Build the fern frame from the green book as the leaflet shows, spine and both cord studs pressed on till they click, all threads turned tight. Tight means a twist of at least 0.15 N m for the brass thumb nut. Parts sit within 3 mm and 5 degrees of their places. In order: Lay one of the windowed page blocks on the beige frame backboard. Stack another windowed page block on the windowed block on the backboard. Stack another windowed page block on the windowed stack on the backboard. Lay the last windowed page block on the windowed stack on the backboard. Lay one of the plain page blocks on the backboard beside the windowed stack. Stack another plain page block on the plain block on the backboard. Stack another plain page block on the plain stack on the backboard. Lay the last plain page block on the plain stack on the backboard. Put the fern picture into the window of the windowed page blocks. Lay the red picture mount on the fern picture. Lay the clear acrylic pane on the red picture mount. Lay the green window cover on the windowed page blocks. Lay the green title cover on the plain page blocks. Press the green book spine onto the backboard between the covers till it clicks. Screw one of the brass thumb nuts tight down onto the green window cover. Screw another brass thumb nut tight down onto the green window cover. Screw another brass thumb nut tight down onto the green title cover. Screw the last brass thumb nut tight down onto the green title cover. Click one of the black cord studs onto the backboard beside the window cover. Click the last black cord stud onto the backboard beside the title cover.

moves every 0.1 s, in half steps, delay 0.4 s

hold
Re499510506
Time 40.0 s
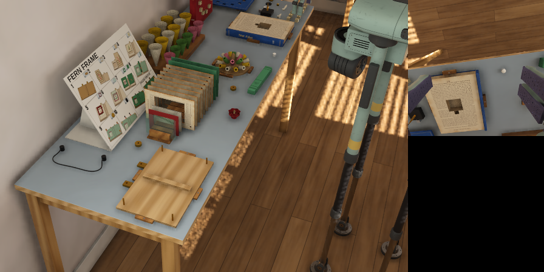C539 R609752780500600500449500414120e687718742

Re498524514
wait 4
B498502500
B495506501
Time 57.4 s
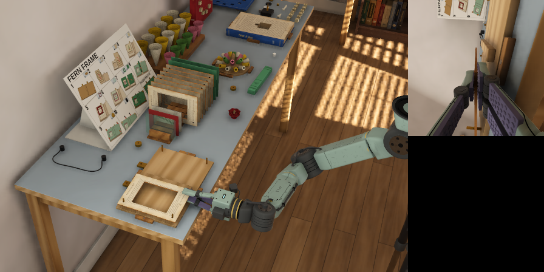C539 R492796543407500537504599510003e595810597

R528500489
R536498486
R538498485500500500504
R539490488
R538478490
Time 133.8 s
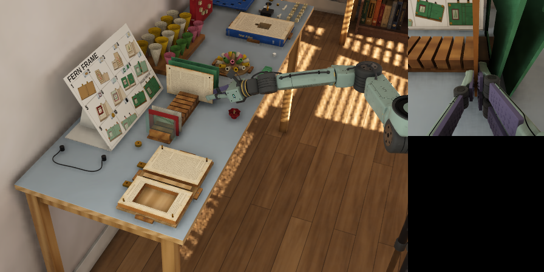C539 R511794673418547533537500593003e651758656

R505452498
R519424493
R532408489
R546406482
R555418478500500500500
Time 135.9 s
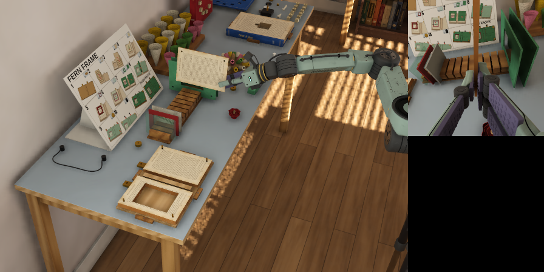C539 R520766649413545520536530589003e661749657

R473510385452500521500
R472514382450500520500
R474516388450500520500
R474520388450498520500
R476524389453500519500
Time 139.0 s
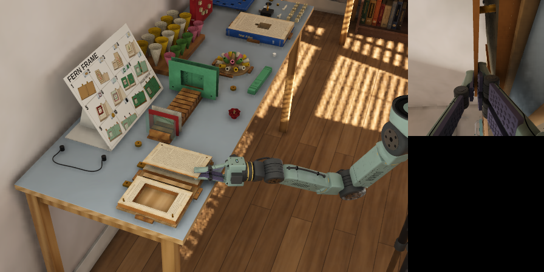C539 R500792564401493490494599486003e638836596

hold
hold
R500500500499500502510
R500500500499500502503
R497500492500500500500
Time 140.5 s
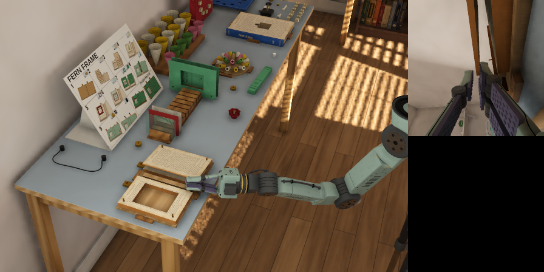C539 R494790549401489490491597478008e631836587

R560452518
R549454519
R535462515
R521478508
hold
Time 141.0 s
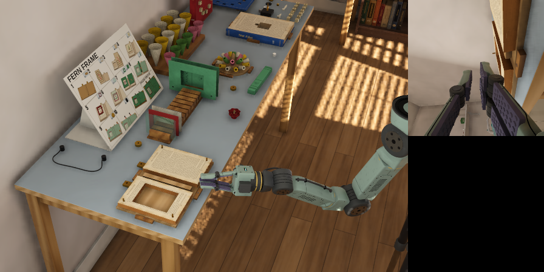C539 R509783550401489491491597478012e640840581

hold
hold
R501498512508502497500
R502496523518502495500
R503494539531502491500
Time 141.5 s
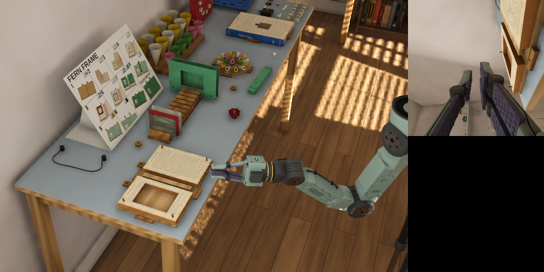C539 R514778552401489490492597478012e642841581

R503494548539504488500
R504494555545504484500
R504494560548504483500
R503494563550504484500
R498496564550504484500e480438601
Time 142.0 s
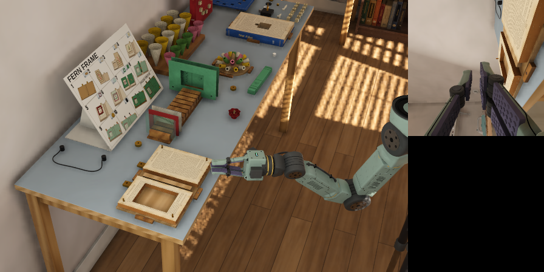C539 R514777558401495491496600494012e640839587

R495498566550506484500e481430600
R489500568550506484500e485430586
R486502571551504482500
R481506571548504483500
R477508575550506484500
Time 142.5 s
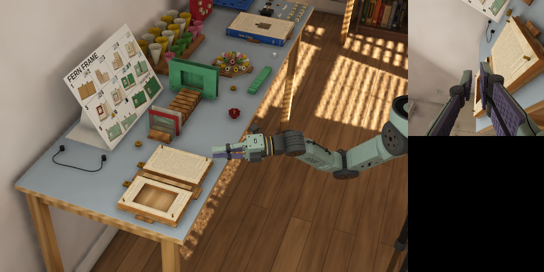C539 R515776574401512497510592537012e635827613

R471512575550506484500
R467512577550504484500
R466514579550504484500
R466514579550504484500
R465514577548506483500
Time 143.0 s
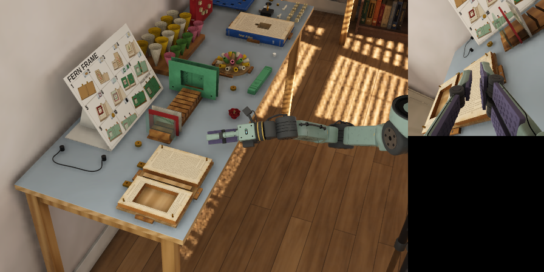C539 R509778595404527512526561575012e631805635

R467512573545506484500
R470512561539504488500
R472512549529502490500
R470512539521502493500
R465512527512500497500
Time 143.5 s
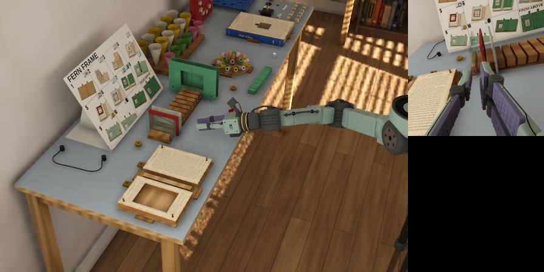C539 R500781615410531529536518592012e629788644

R460514523
R458516518
R459514516500500500500
R461514517
R467512513
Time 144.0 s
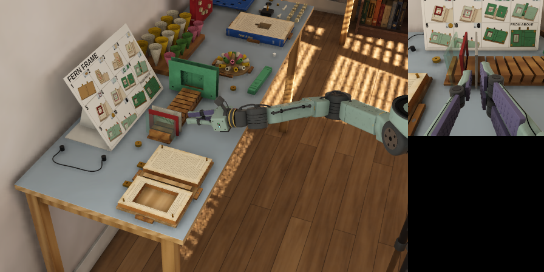C539 R493784624412531535537500593012e626782645

R481508507
R493502501
hold
hold
R500500500500500500488
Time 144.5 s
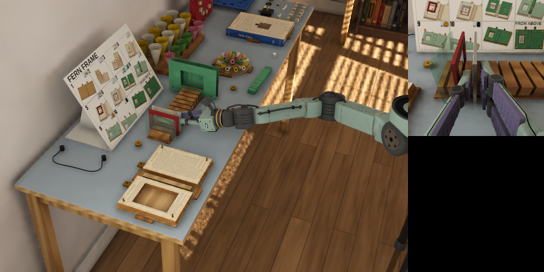C539 R483788628412531535537500593012e619781642

hold
hold
hold
hold
hold
hold
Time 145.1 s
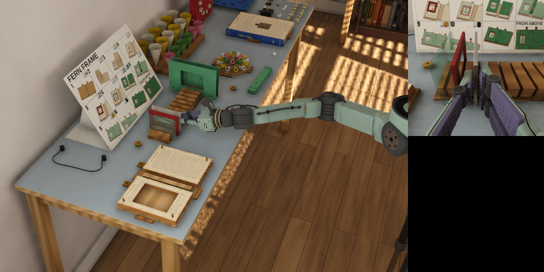C539 R482788629412531535537500593005e619781642

hold
R502496501
R503478499
R505456498
R516430494
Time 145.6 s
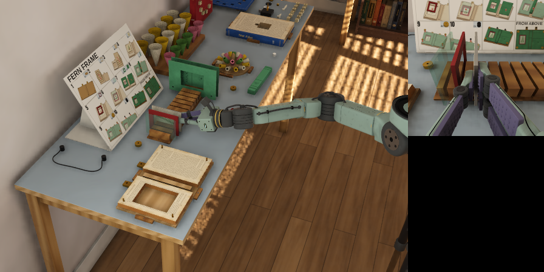C539 R482788629412531535537500593004e619781642

R528416489
R544418482
R556430476
R552450481
R537464487
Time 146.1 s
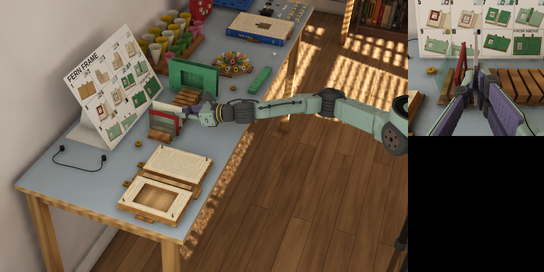C539 R485777628412531535537500593004e619775645

R519484493
hold
hold
hold
hold
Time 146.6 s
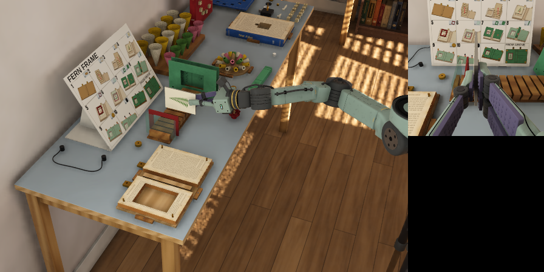C539 R496764623412531535537500593004e624769648

R496500485491504500500
R493500468482508500500
R489502446470512501500
R487502431461514503500
R484502419452518503500
R484502414450520502500
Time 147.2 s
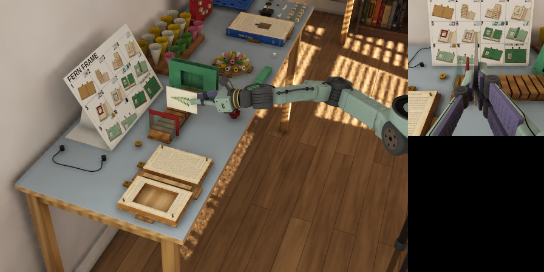C539 R496763621412532535538504592004e621770647

R482502413450518502500
R482502413451518505500
R483502412449518504500
R482502413450518502500
R482502413450518502500
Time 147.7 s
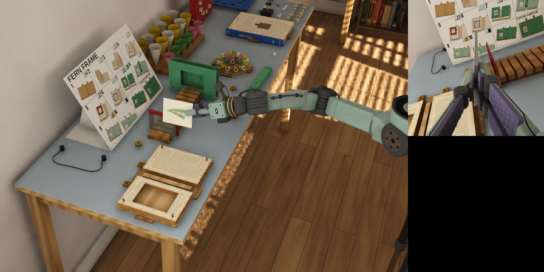C539 R493763604416543534549535580004e607774638

R483502412449518504500
R483502412449520504500
R482500413452518503500
R483500416452518503500
R486502424456516503500
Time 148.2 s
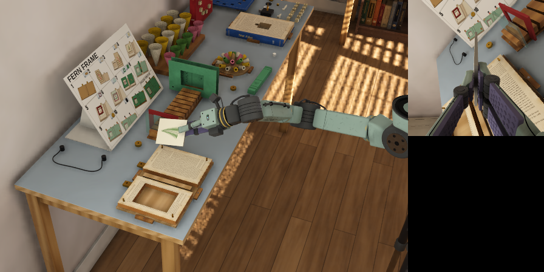C539 R488764582420554525559566547004e591778621

R488504437463512502500
R489506450471510504500
R488510461477508502500
R487514463477508502500
R487520467479508503500
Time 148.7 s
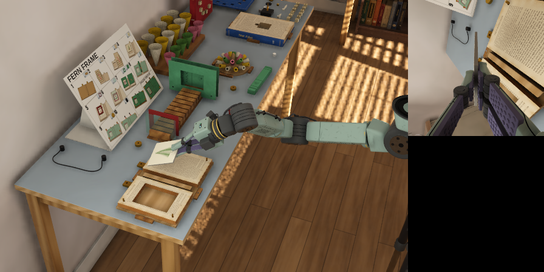C539 R483765558421561512561579501004e581782602

R486526464479508503500
R483530465479508501500
R483530465479508501500
R485528471479506501500
R488526474484506501500
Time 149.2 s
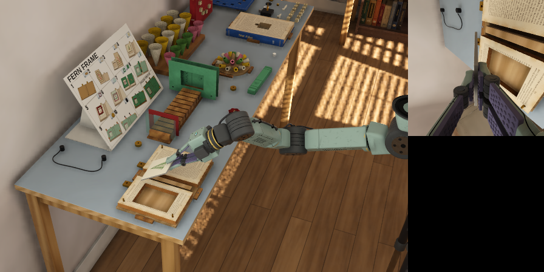C539 R480768548421561506559579481004e579785596

R491514487490504502500
R498504495
hold
hold
R500502500
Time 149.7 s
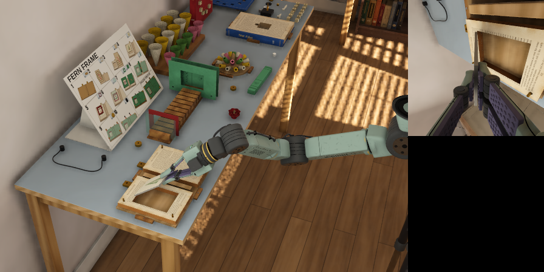C539 R476776540420561500556574463004e580791589

R500504500
R500506500
R500508500
R500510500
R500512500501498498500
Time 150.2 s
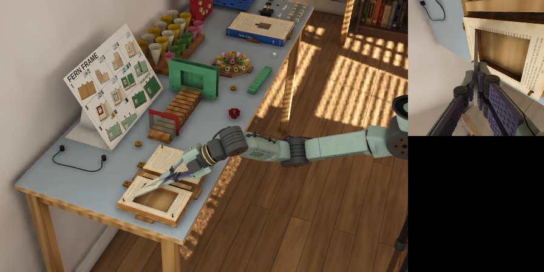C539 R476776540420560500556574462004e580791589

R502508501
R501504503503498499500
R499504502503496499500
R496506503504496497500
R495508502505494498500
